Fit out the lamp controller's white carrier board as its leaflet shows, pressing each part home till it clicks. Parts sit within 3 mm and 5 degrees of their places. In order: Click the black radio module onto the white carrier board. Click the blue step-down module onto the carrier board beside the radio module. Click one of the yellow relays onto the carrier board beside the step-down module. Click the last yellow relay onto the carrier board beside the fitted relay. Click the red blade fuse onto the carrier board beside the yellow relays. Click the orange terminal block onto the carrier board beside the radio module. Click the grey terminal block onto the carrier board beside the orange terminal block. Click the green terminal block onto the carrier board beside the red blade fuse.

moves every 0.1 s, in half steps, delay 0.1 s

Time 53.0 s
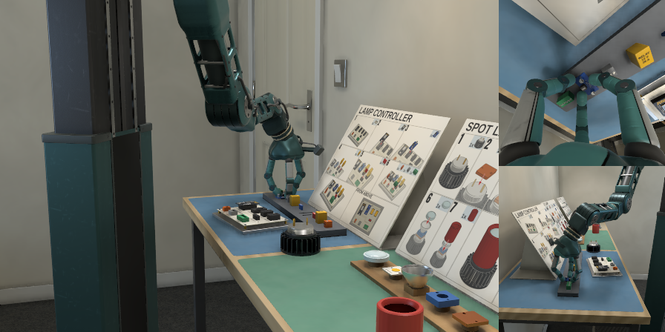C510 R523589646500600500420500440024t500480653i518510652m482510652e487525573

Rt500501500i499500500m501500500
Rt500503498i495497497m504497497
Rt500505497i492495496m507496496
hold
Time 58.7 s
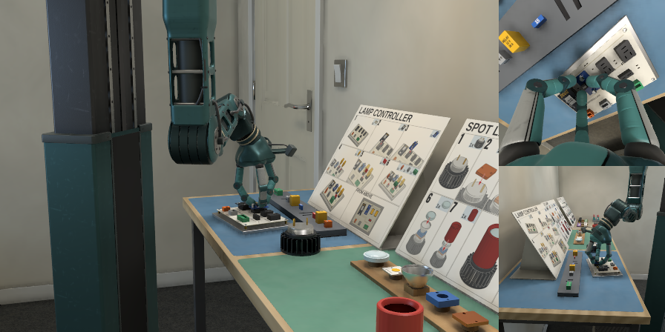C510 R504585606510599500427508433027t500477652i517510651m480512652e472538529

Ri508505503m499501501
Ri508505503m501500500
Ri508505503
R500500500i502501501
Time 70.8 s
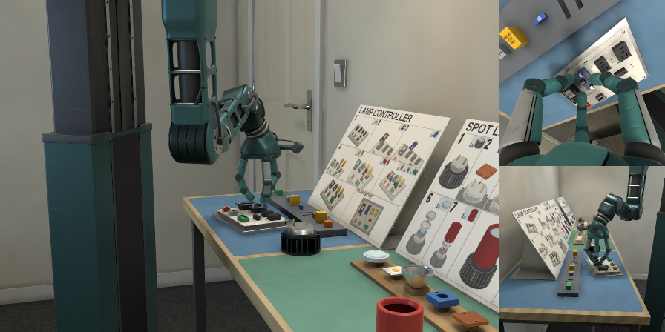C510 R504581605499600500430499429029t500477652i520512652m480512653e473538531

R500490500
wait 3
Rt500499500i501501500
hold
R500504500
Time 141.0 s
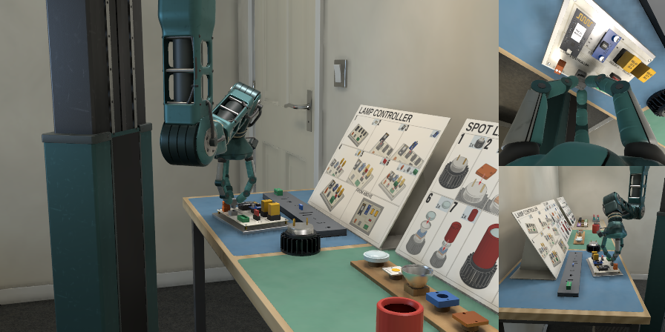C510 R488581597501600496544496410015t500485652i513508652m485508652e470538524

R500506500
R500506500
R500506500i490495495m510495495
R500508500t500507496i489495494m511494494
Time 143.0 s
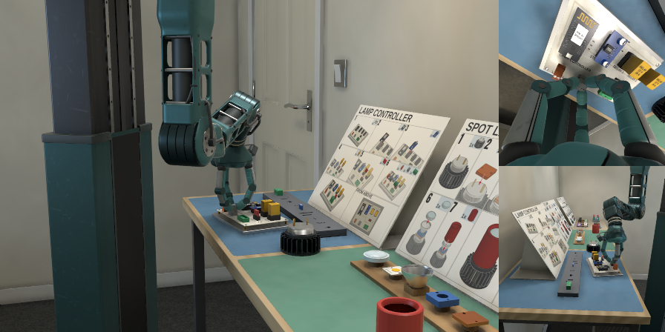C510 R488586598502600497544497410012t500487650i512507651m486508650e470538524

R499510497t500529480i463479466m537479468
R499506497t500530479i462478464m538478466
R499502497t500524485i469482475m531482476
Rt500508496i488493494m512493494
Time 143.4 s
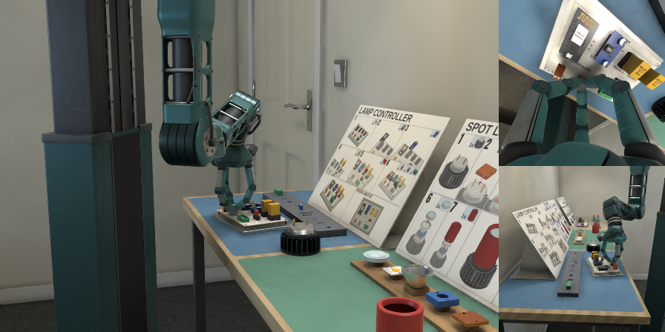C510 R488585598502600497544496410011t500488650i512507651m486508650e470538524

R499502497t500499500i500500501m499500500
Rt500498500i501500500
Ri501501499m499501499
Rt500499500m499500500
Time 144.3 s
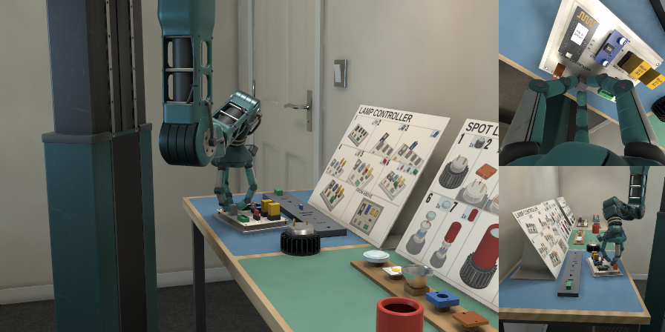C510 R488585597501600496544496410018t500484651i515509651m484509651e470538523

R500476500
R500470500
R500472500t500498502i502501501m499501501
R500480500t500496502i503502501m498501501
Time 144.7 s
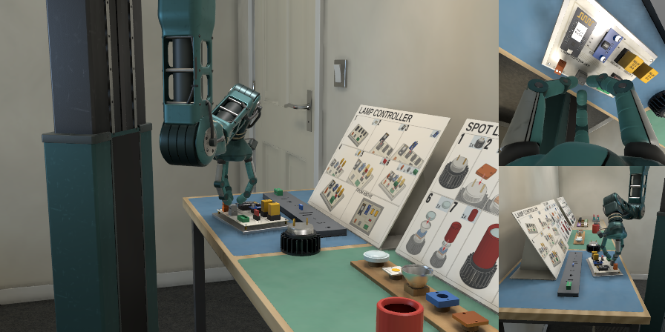C510 R488581597501600496544496410017t500484650i515509651m485509651e470538524

R500488500t500496502m498501501
Rt500497501i502501501m498501501
hold
hold
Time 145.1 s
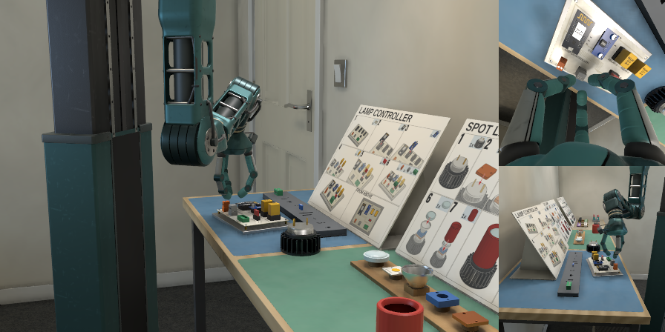C510 R488578597501600496544496410025t500479652i518510652m482510652e470538525

R506496513504500500500t500498500i502501500m498501500
R514488529508502498500m498501500
R522484547515504497500t500498500m498501500
R529486565521506496500
R539488585525506493500
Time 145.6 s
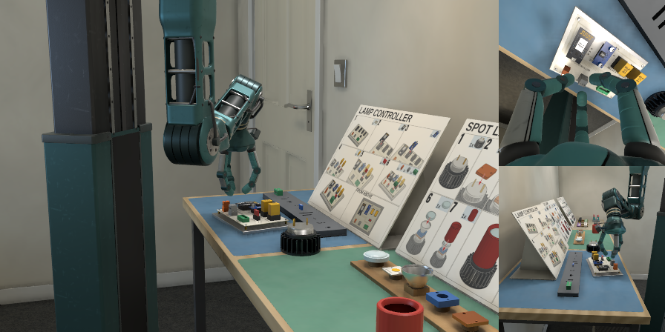C510 R490576603502600503543501410028t500477652i520511652m481511652e471538528

R545490598526506494500
R550496605521508496500
R554502607513508498500
R555508610503508502500
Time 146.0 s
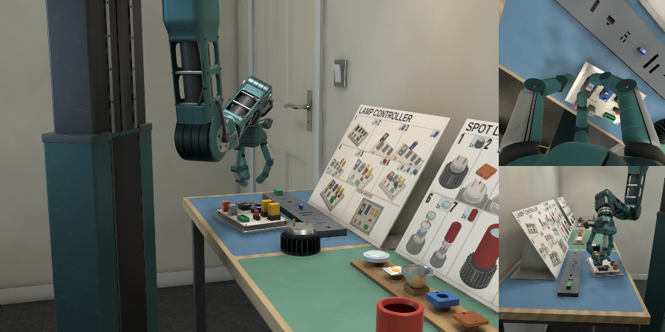C510 R501574626507598520537516409029t500477652i520511652m480512652e478537543

R556514608494508506500
R552520599484508507500
R547520587477508508500
R536516567478508506500
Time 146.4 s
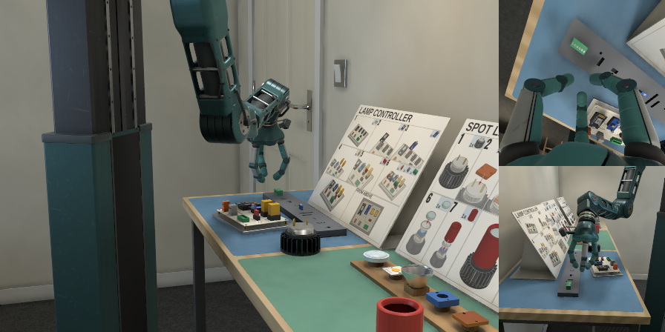C510 R511577646504599515532512406029t500477652i520511652m480512652e487531562

R524512546484506504500
R515510527489504503500
R510506515495504501500
R504504505
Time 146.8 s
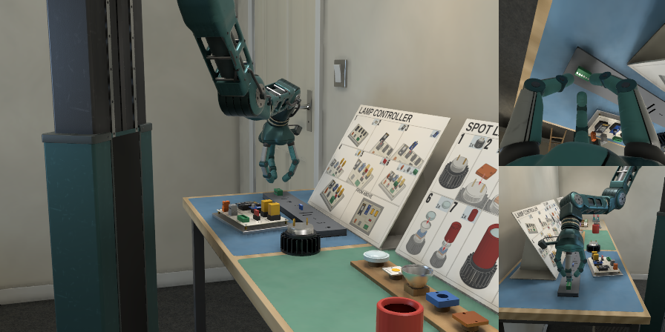C510 R517580657500600501528501404029t500477652i520511652m480512652e495519579

hold
hold
R500500500
hold
R500506500
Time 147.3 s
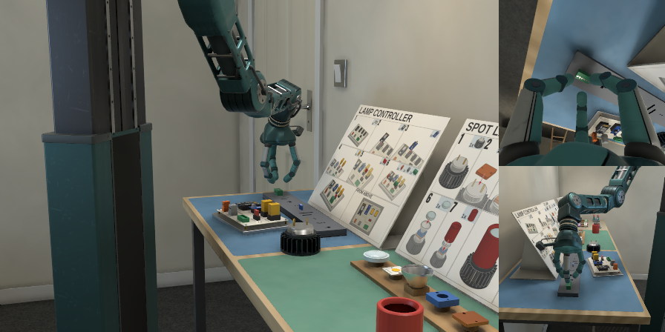C510 R518581658500600500526500404029t500477652i520511652m480512652e495518580

R500512500
R498520499
R500522500500498500500
R500522500
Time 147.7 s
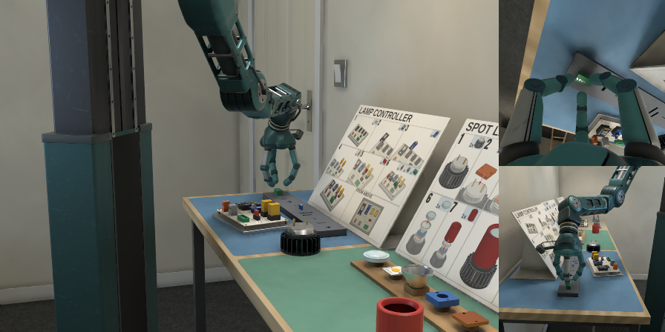C510 R517584657500600500527500404029t500477652i520511652m480512652e495518581

R500520500
R500516500
R500508500
R500504500
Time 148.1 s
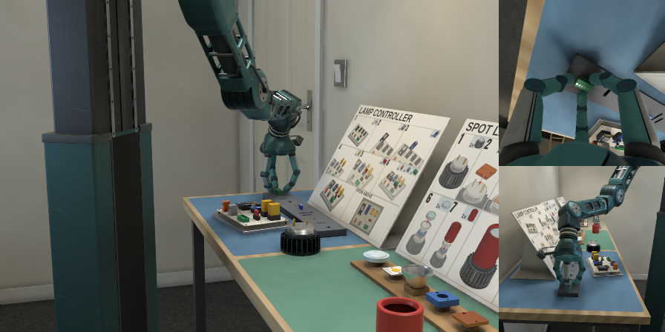C510 R517588658500600500527500404029t500477652i520511652m480512652e496517581

hold
Rt500504500i496498500m504498500
hold
Rt500504500i496498500m504497500
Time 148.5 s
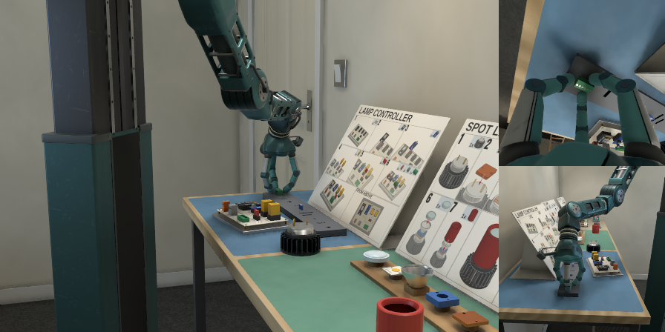C510 R517588658500600500527500404025t500479652i518511652m482511653e496517582

Rt500504500i496498500m504497500
Rt500504500i496498500m504497500
Rt500502500i498499500m502499500
Rt500503498i495497497m506497497
Rt500508496i489494494m511493493
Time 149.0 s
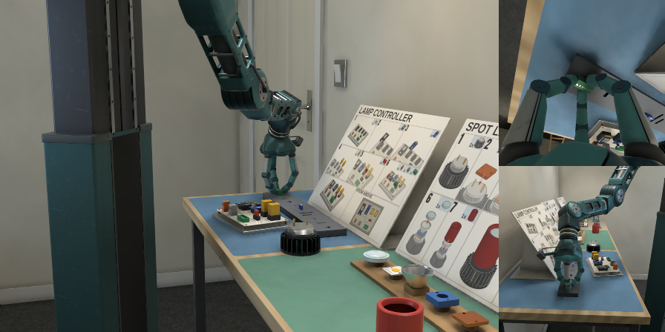C510 R517588658500600500527500404018t500482653i515509653m485509653e496517582

Rt500511494i485491491m515491490
Rm514492492
hold
Rt500509496
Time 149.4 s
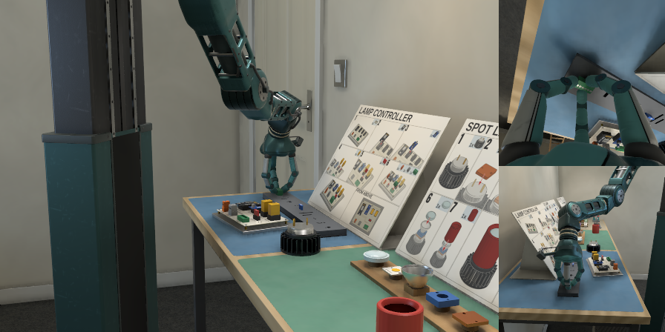C510 R517588658500600500527500404015t500484651i514508652m486508652e496517582

hold
hold
R500492500
R500484500
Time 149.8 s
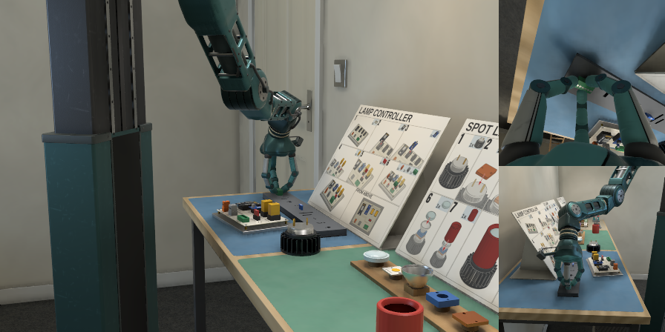C510 R517588658500600500527500404015t500484651i514508652m486508652e496517582

R500476500
R499472497
R498464492503500499500
R494460483505498499500
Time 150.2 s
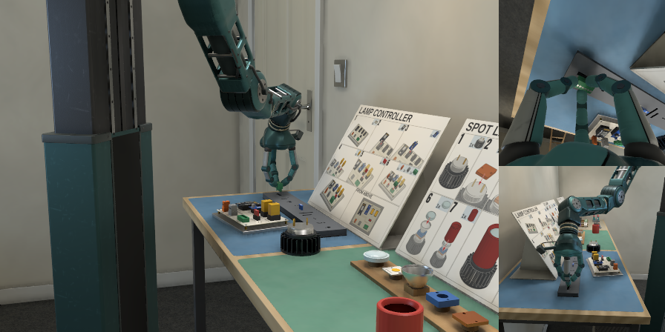C510 R517582657500600500527500404015t500484651i514508652m486508652e495518581

R487466458515494495500
R479478432524490491500
R470482404529490489500
R462482389528492488500
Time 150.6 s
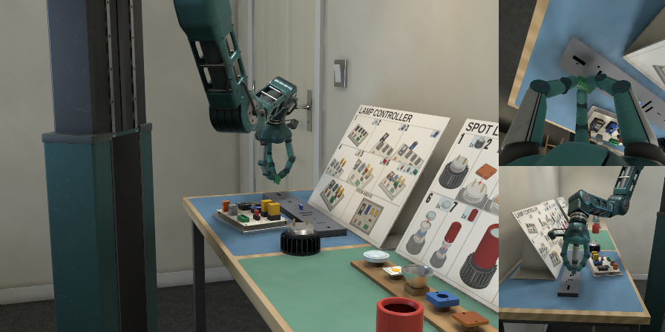C510 R514576647505599514532512406015t500484651i514508652m486508652e490528567

R460484380518494489500
R460488378508494493500
R460492378497492498500
R459496379488494500500
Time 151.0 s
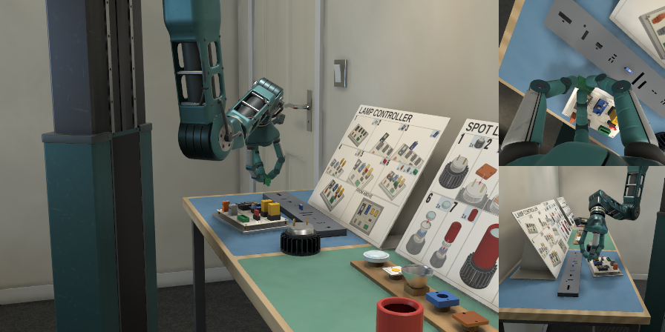C510 R505572619510596525539519410015t500484651i514508652m486508652e474538533

R459500382481496505500
R460506385473496510500
R465510399471496511500
R472514420472498509500
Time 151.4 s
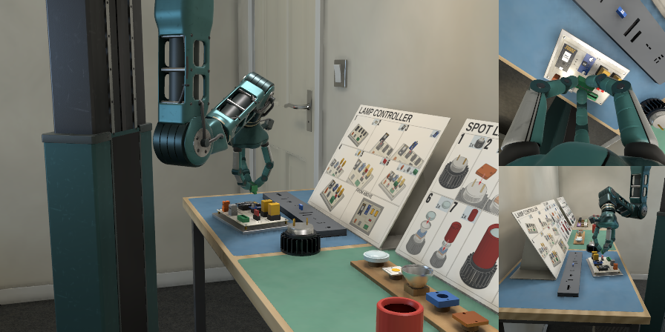C510 R497573595505599510541507409015t500484651i514508652m486508652e466537521

R480514442478498506500
R487512463486498504500
R492508482
R499502495496500502500
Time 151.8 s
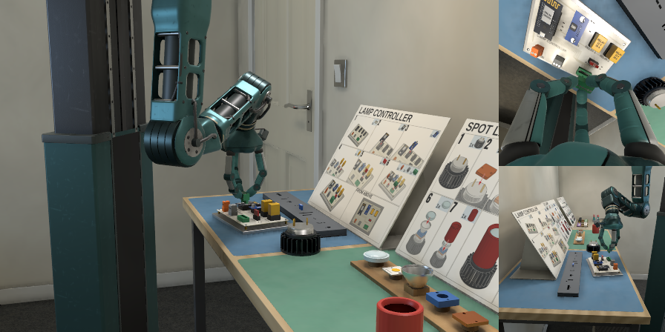C510 R493575585502600499542499409015t500484651i514508652m486508652e464537518

hold
hold
hold
hold
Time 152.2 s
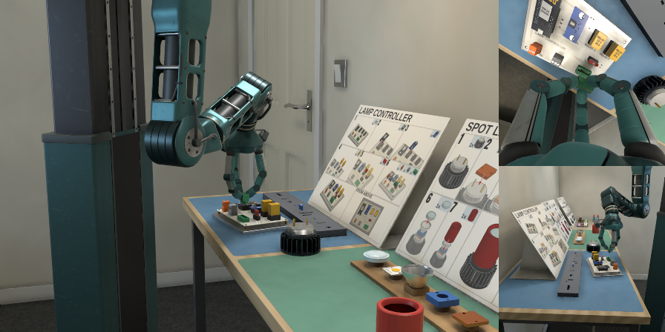C510 R494575585501600498542498409015t500484651i514508652m486508652e464537518

R500508500501500498500
R500514500
R499522497503500499500
R499526497503500499500
R498524499503500499500
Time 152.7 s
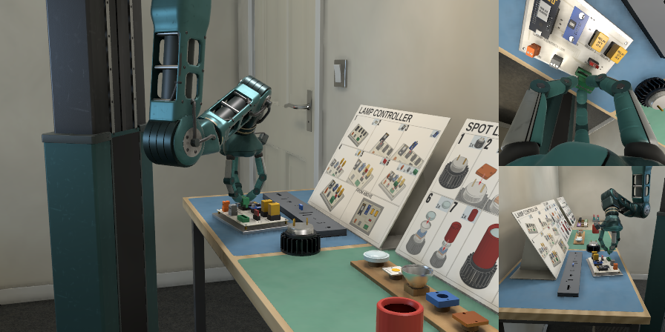C510 R494578585502600499542499409015t500484651i514508652m486508652e463537517

R500520500
R500516500
R502510501
R500508500
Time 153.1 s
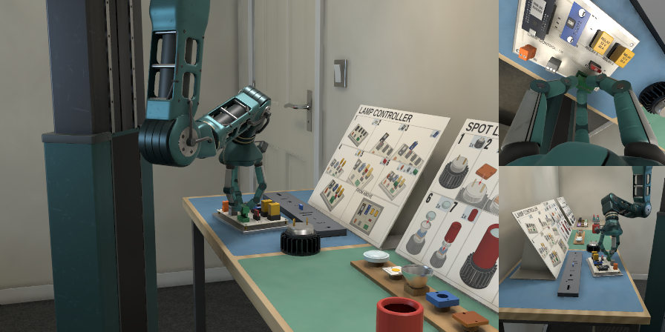C510 R493582585502600500542500409015t500484651i514508652m486508652e462536516

R500506500
R500506500
R500508500
hold
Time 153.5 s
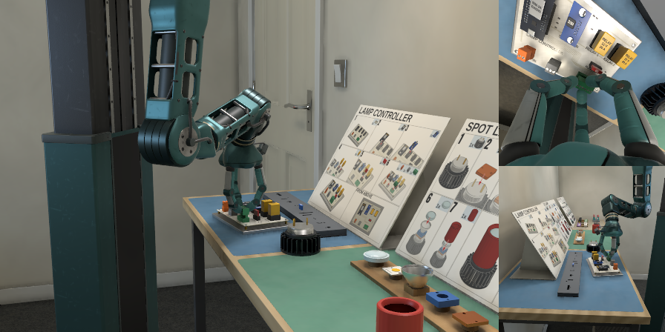C510 R493583585502600501542500409015t500484651i514508652m486508652e462536516

hold
R501510498t500511495i483490490m517492491
R501514498t500517491i476486484m523488485
R499516497t500518490i475486483m524487484
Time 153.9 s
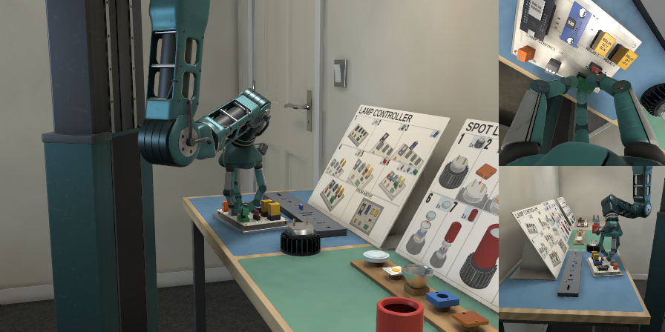C510 R493584585502600501542500409014t500484651i514508651m487508651e462536515

R499518497m524487484
R500522496m524487485
R500524496t500517491m524487485
R500524496
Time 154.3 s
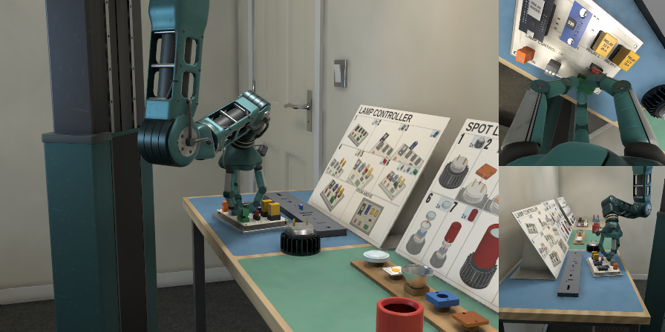C510 R493585585502600501542500409013t500485651i513508651m487507651e462536515

R499520497
R499522497
hold
hold
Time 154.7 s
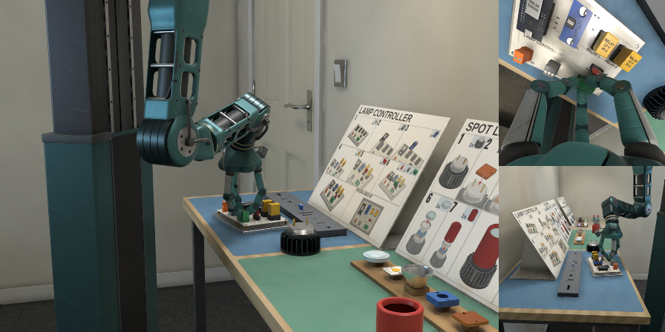C510 R493586585503600502542500409013t500486650i513508651m487508651e462536515

R499516497t500526483i467481472m534481472
R499510497t500530479i462478465m538478465
R500506496m538478464
R500502496t500524485i469482475m531482475
Rt500508496i488493494m512493494
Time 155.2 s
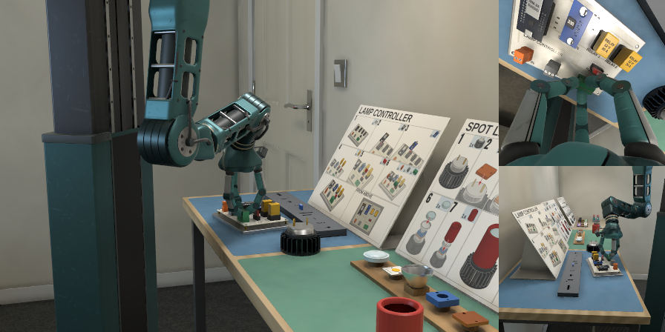C510 R493585585502600501542500409012t500486650i513507650m487507651e462536515

R500502496t500499500i500500501m500500501
Rt500499500i501500500m499500500
Rt500499499i501500499m499500499
Rt500500499m500500499
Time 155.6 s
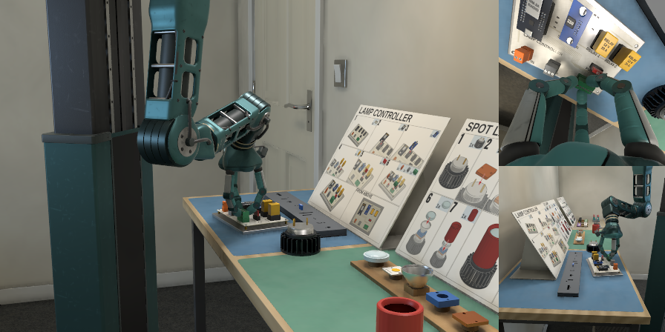C510 R493585585502600501542500409017t500483651i515509652m486508652e462536515

hold
Rt500501500
R501498498
R501494498
R501486498
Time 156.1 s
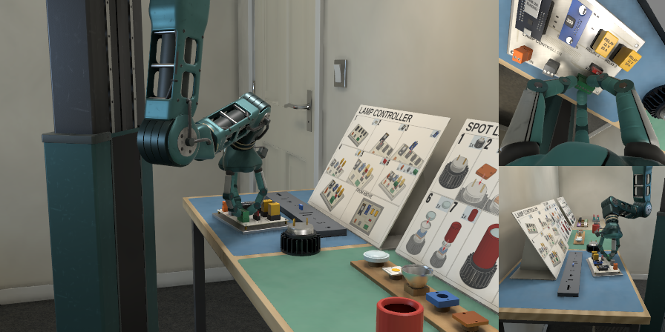C510 R493585585502600501542500409018t500482650i516509651m485509651e462536515

R500476500t500502499
R500468500t500503499i498499500
R500472500t500500501i500500501m499501500
R500480500t500497502i502501501m498501501
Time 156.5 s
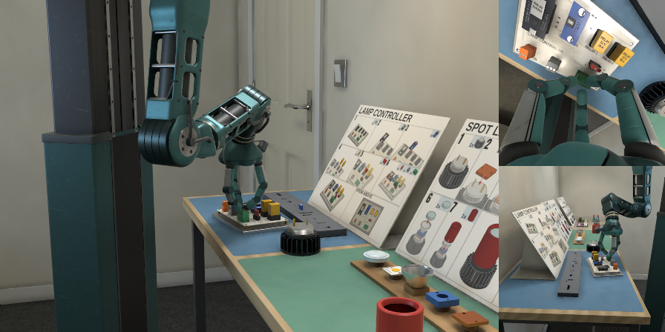C510 R493581585502600501542500409017t500484650i515509651m485509651e462536516

R500488500t500496502i503502501m497502501
Rt500496501
Rm498501501
hold
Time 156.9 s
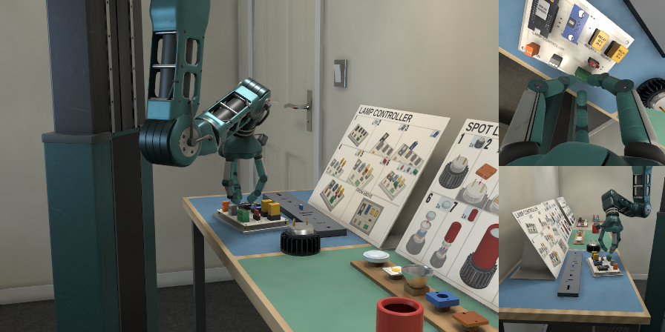C510 R493578585502600500542500409023t500480652i517510652m483510652e463536516

R499500502500498500500t500497500i503502500m497502500
R496494502504492498500t500491500i508505500m492504500
R493486505510484494500t500486500i512507500m488507500
R486480508517474491500t500484500i515509500m485508500
R480476511523464488500t500487500i512507500m488507500
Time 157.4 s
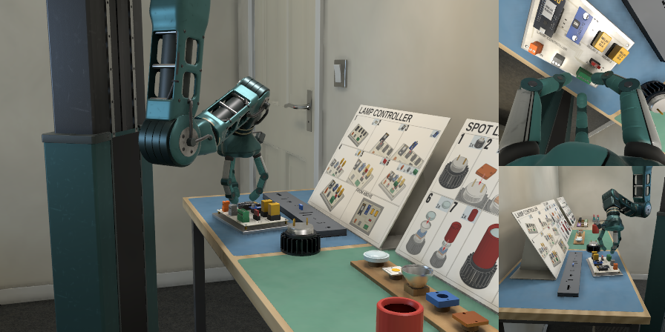C510 R493576585504600504547502412041t500470652i525514652m475514652e462536515

R473470515530452485500t500493500
R467466518535444483500
R462462518536442481500
R461462517534442480500
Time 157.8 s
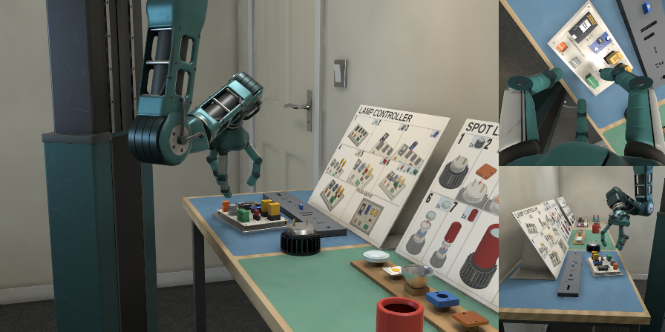C510 R487570589509596527574511434067t500458652i536521652m464521652e458534510

R458462517533440482500
R459464516533442482500
R465466510527450481500
R473466503521460480500
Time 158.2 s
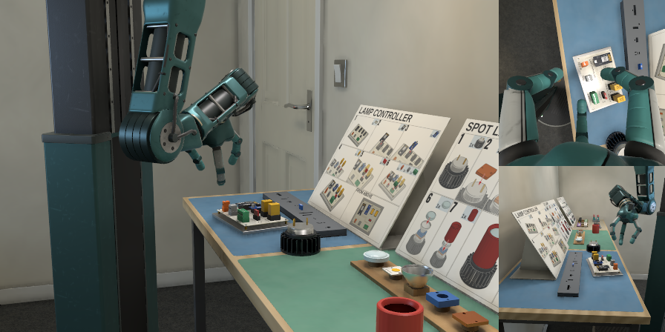C510 R478562593505584553596511474067t500458652i536521652m463521652e455533506

R479474500514472483500
R487484499510482490500
R494492499505490496500
hold
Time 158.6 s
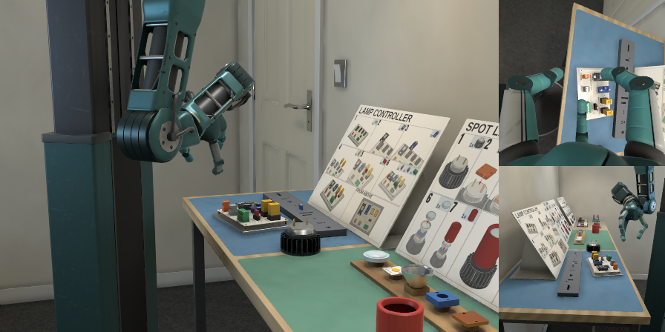C510 R473556594501577564600501497067t500458652i536521652m463521652e455532505

hold
hold
hold
hold
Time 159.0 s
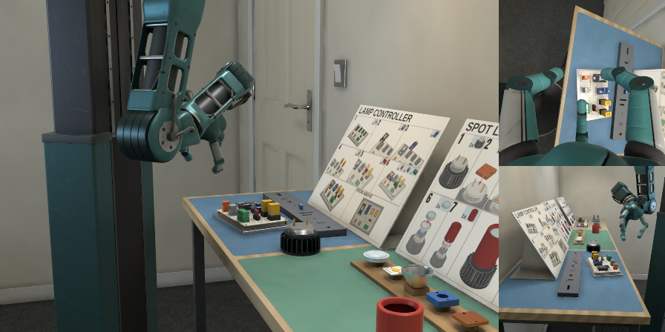C510 R473555594501577564600500499067t500458652i536521652m463521652e455532505

hold
hold
hold
hold
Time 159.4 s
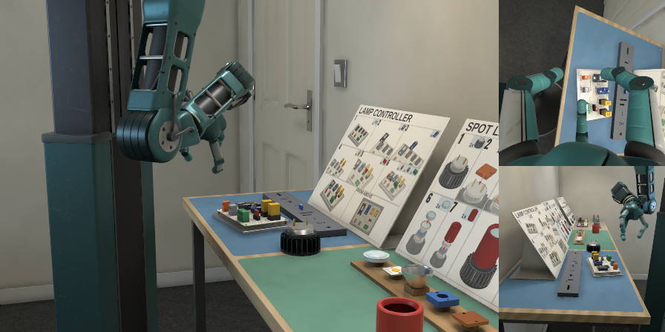C510 R473555594501577564600500499067t500458652i536521652m463521652e455532505

hold
